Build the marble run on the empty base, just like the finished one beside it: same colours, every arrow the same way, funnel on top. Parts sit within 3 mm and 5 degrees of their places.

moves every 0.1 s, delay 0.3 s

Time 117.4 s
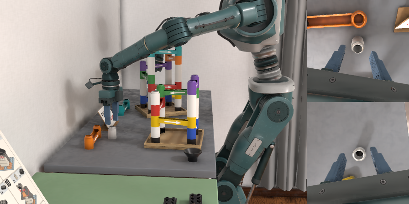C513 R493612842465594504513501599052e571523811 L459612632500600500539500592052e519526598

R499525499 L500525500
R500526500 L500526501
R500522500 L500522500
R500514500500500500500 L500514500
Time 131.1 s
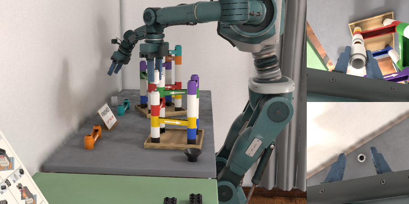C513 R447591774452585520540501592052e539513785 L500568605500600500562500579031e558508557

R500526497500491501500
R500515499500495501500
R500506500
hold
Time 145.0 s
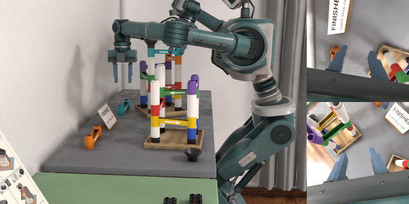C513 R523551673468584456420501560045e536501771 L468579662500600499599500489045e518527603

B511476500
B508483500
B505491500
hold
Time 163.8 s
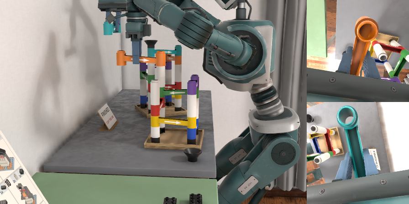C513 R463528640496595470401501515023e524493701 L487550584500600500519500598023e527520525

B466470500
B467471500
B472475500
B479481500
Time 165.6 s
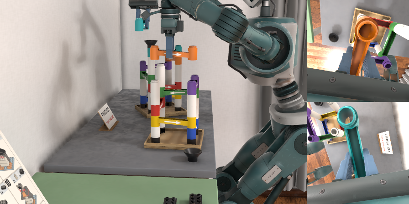C513 R490525658495595469401500516023e551492720 L514547603500600500519500598023e554518544

hold
hold
L500506500
L500514501
L500522501
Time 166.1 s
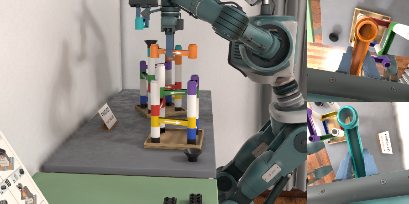C513 R490524658495595469401500515023e551490720 L514546603500600500519500598023e554517544

L500524501
L500521501
L500515501
L500508500
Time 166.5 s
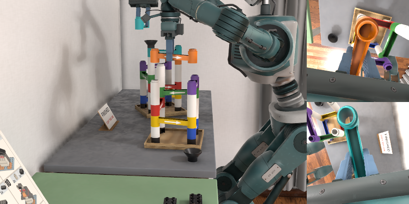C513 R490524658495595469401500515023e551490720 L513551603500600499519501598023e554519543

hold
hold
hold
hold
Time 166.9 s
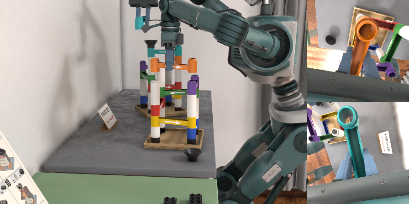C513 R490524658495595469401500515023e551490720 L513558603500600500519500598023e554522542

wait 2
L499499500
hold
L500500500
hold
L500501500
L500507500
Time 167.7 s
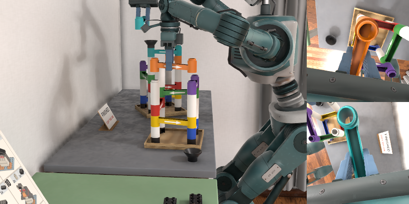C513 R490524658495595469401500515023e551490720 L513558603500600500519500598023e554522542

L501514500499500499500
L501516500
L500513500
L500509500
L500507500
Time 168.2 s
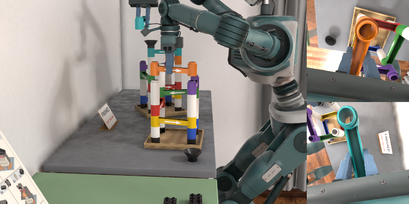C513 R490524658495595469401500515023e551490720 L513562603501600499519501598023e554523542

L500505500
L500504500
L500504500
L500503500
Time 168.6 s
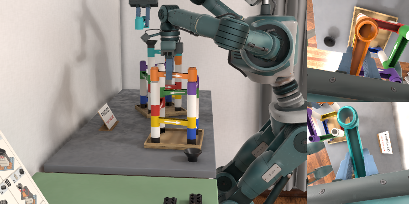C513 R490524658495595469401500515023e551490720 L513566603501600499519501598023e554524541

L500502500
hold
hold
L500501500500500499514
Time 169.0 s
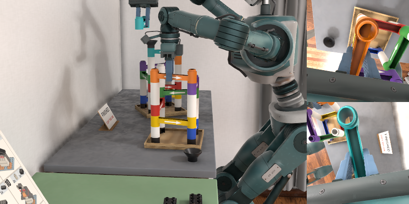C513 R490524658495595469401500515023e551490720 L513567603500600499519501598023e554525541

hold
hold
L501500500500500500500
R502502497 L501495500
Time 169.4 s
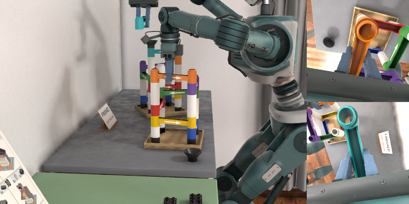C513 R490524658495595469401500515023e551490720 L513568603500600499519501598030e554525541

R504506490 L500487500
R507512481 L500477498
R510518471 L502468494500499499500e503488501
R513523464 L507470484500498497540
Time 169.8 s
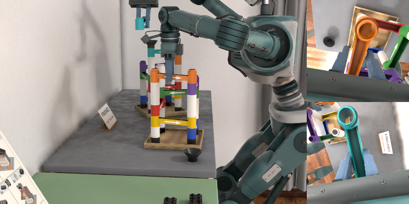C513 R491525657495595469401500516023e551490720 L514566603501600499519501598037e554525541

R516525460 L514481470499497494540
R516526457 L520494459499496492540
R516527457 L523506453498495490533
R514525461499501500500 L523518454498494489500e531515483
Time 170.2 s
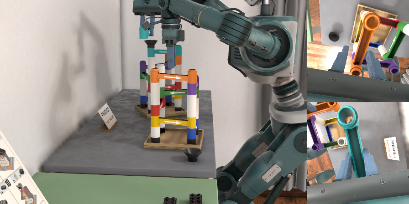C513 R495533645495595469401500516023e550491716 L516554598504600499517500599043e556521541

R513521467 L521528457499494489500e533513485
R510517474 L518535464499495490500e528513489
R507512481 L515543472499495489500
R503507489 L510549482499494489500
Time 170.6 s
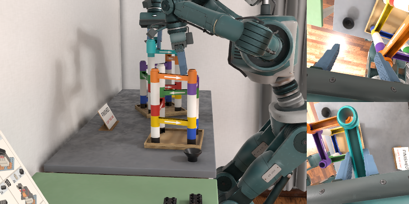C513 R502544627496595469401501516023e550493706 L525559578519598498509501600079e568527533

R502503496 L507553491499494489500
L505553497500494489500
L503553500500494490500
L502550500500494490500
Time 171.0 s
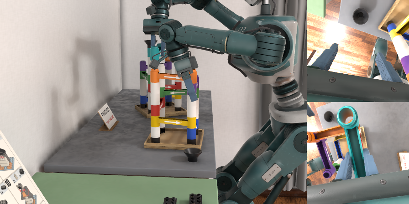C513 R505549620495595469401501517023e550495700 L531578568534594499500501600080e577534530

L502543500501495491500
L502534501501496493500
L501524501501497496500
L500514500500498498500
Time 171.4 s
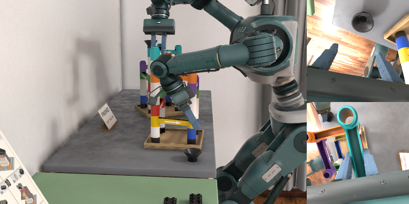C513 R505549620495595469401501517023e550495700 L532601567549587503492501600080e572535531

L500506500
hold
hold
hold
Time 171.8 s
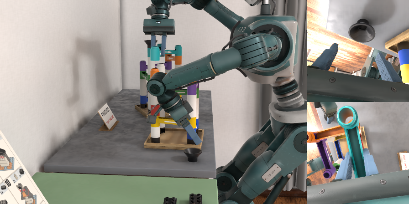C513 R505549620495595469401501517023e550495700 L533610567555584506488501599080e566536533

R499507500 L500509500
R499514500 L499520500
R499516499 L499526500
R500512500e498502499 L500526501e492509504
R501509500 L500521501
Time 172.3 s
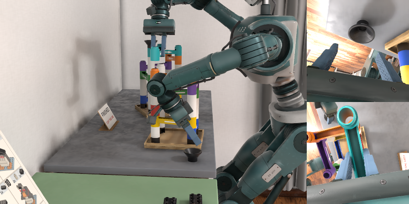C513 R505550620495595469401501516023e549495700 L532611567554584505488501599080e566536533

R500507500 L500515500501501500460
R499505500 L499507500501500501460
R500504500 L500502500500500501460
R501503500 L500500500500500500460
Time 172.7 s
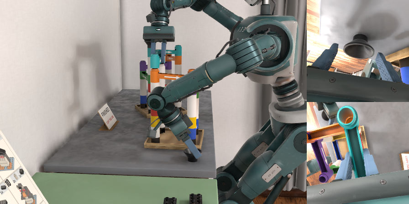C513 R505555620496595469401501516023e548497700 L532622568555584506488501599080e562539535

R500503500 L500500500500500500460
L500500500500500500490
R500501500 L500500500500500500490
L500500500500500500490
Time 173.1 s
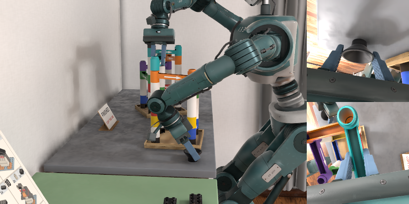C513 R505557620495595469401501517023e548497700 L532624568554584506489500599059e561540535

hold
hold
hold
R500501500500500500514
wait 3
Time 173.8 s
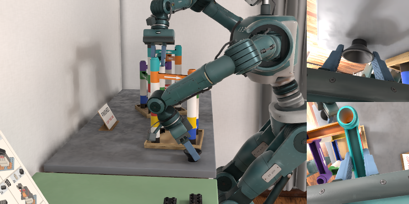C513 R505558620495595469401501517023e548497700 L532624568554584506489500599059e562540535

R500495500 L500495500
R500488500 L500487500
R501480502 L500475500
R504475504 L500463500
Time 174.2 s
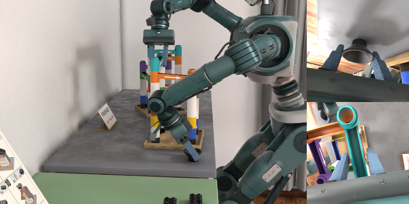C513 R505558620496595469401501517037e548497700 L532624568554584506489500599059e562540535

R511473513 L500453500
R520475524 L500447500
R527479533 L500445501
R530483537 L501445501
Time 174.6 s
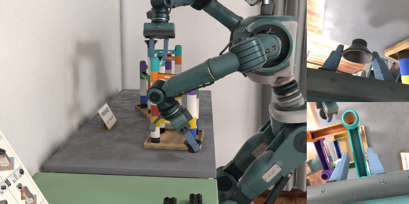C513 R506551620495595469401501517037e550495701 L532614568554584506488500599059e566538533

R527489533 L500451501
R520495524 L499461503e498490502
R514499517 L498469505e496484503
R512500515 L497472507e495479504
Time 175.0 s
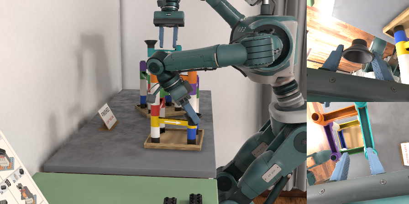C513 R516541633495595469401500517037e556484716 L532590568554584506488500599059e571536532

R511503513 L495466513e492472507
R509508510 L493459521e487465512
R505509506e504497503 L490457529e483463516
L487461535e479467520
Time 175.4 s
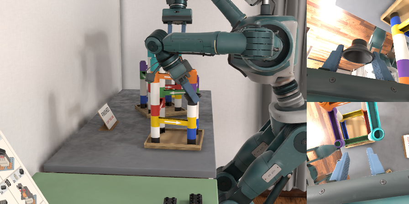C513 R523540642495595469401500517037e561480726 L531575570554584506488501599059e570529532

L486466540e476470524
L485470542e476472527
L484471544e476473530
L485472544
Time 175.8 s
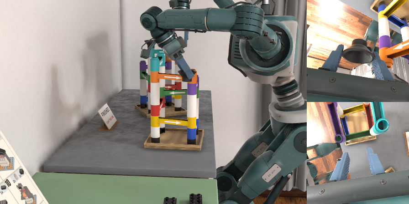C513 R526542645495595469401500517037e562479728 L527558582554584505488501599059e563514539

L485471545
L485472544
L484472544
L484472544e482482542
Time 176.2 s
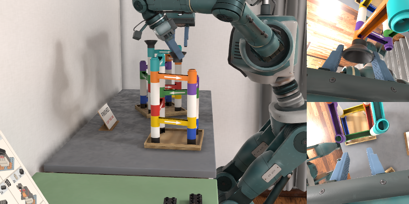C513 R526542645495595469401500517037e562479728 L521545600554584505488501599059e552503552

L485476544e486482545
L486483543e489483547
L487496536e491490539
L490510527e491499526
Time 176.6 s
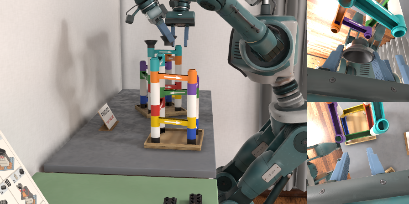C513 R525542645495595469401500517037e562479728 L514532620554584506488501599059e543495569

L494519516
L497520507
L500513502
L500505500
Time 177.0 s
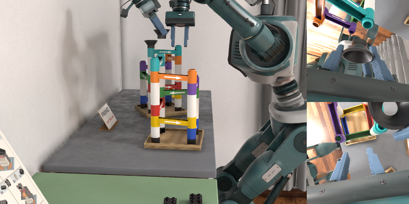C513 R526542645495595469401500517037e562479728 L509530636554584505488501599059e539490586

hold
hold
L500507500
L500514500
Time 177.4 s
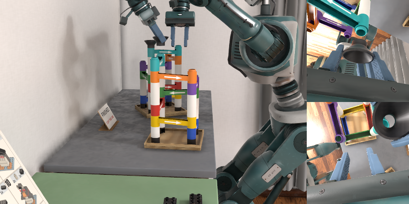C513 R526542645495595469401500517037e562479728 L509536638554584506488501599059e537492586

L500516500
L500513500
L500509500
L500507500
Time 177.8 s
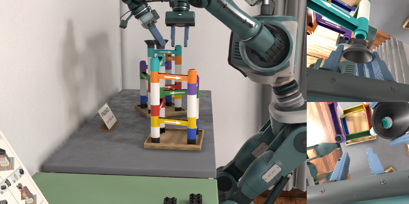C513 R526542645495595469401500517037e562479728 L509539638554584506488501599059e537493586

L500505500
L500504500
L500504500
L500503500
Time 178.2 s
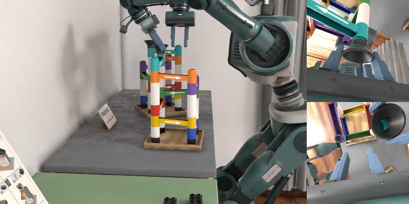C513 R525542645495595469401500517037e562479728 L509544638554584506488501599059e536495585

L500502500
hold
hold
L500501500500500500523
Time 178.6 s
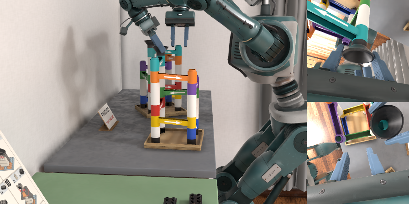C513 R526542645495595469401500517037e562479728 L509545638554584506488501599059e536495585

hold
hold
hold
hold
hold
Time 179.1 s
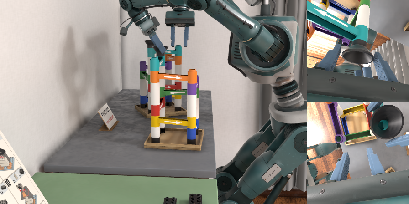C513 R525542645495595469401500517037e562479728 L509546638554584506488501599073e536495585

R502499504500500500540 L500495500
R505499510500500500540 L500487500
R509497519500500500540 L500477499500500501500
R513496528500500500540 L499469496499500503500
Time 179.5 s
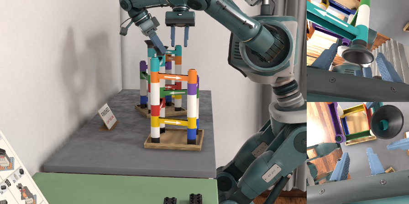C513 R526542645495595469401500517037e562479728 L509545638554584506488501599082e536495584

R516495535 L497471486498500508508e514484495
R518494540 L496480472498500514500e522482480
R519494539 L496489458498500518500e528486465
R516495533 L495497450497500520500e531494458
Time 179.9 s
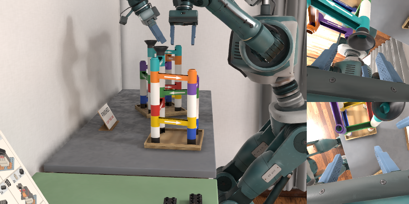C513 R530541655495595469401500517073e566478736 L508535637551586505488501599082e538492585

R512496526 L495501447497500520500
R509497519 L495502445497500520500e530512451
R506498511 L496501446497500518500e527520452
L497501446498500514500e522526457
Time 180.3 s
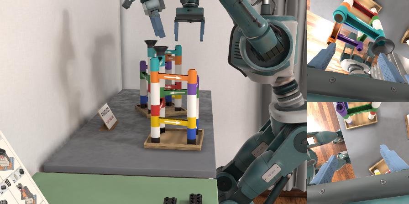C513 R537539670495595469401500517090e575478752 L506531618525597502488501599090e549487572

L498501446498500509500e518526466
L499501446e516523474
L500500450e513518481
L500500457e511513486
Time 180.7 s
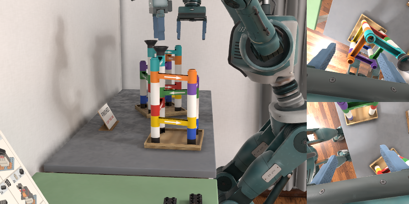C513 R539538674495595469401500517090e579479757 L504531594502600499487501599090e560495552

L500500467
L500500476
L500500485
hold
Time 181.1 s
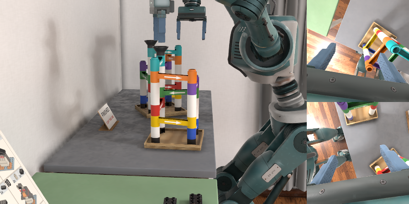C513 R539538674495595469401500517090e579479757 L504531574500600499487501599090e567503542

L500500499500500500500
hold
hold
hold
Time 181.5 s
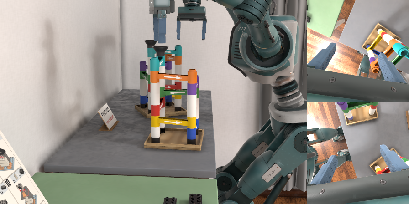C513 R539538674495595469401500517090e579479757 L504531568500600498487502599090e568505541

hold
hold
hold
hold
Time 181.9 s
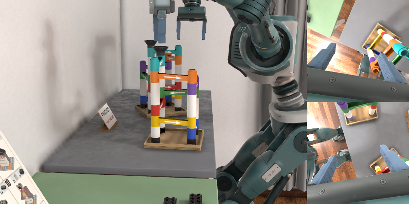C513 R539538674495595469401500517090e579479757 L504531568500600499487501599090e568505541

hold
hold
hold
hold
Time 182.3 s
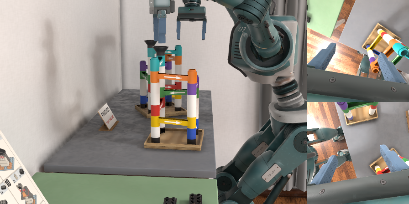C513 R539538674495595469401500517090e579479757 L504531569500600498487502599090e568505541

done
